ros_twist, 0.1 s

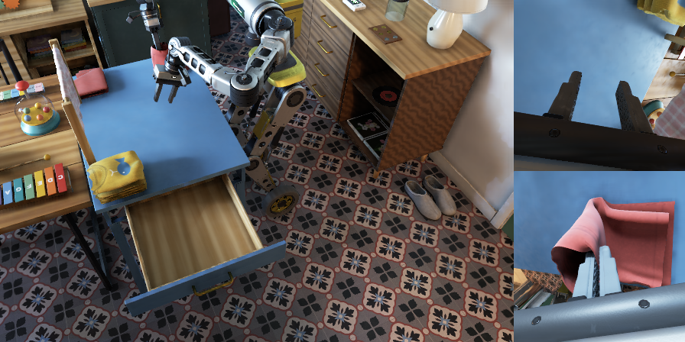R 374 -280 890, 1 44 -90, -3 -90 -44, 4. L 470 148 961, 42 -2 -91, 91 -3 42, 42. Base. Camera 680 1362 1949, -28 -59 -76, -90 43 0

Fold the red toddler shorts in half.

right_twist: {linear: {x: 0.002, y: -0.056, z: -0.016}, angular: {x: 0.18, y: -0.02, z: 0.00}}
right_gripper: {position: 0.001}
left_twist: {linear: {x: 0.000, y: 0.000, z: 0.000}, angular: {x: 0.00, y: 0.00, z: 0.00}}
left_gripper: {position: 0.042}
cmd_vel: {linear: {x: 0.000, y: 0.000}, angular: {z: 0.00}}
